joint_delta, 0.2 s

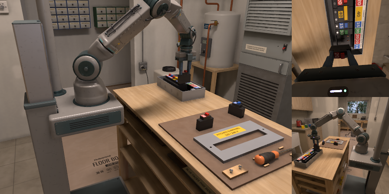R joints 20 46 45 89 -35 61 -56, 621 88 158, 0 0 -100, 100 -1 0, 41. Torso joints 529. Base. Camera -120 -970 521, 39 84 -38, 91 -42 0

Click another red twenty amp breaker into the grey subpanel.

R463533505442486525519490 B500500500
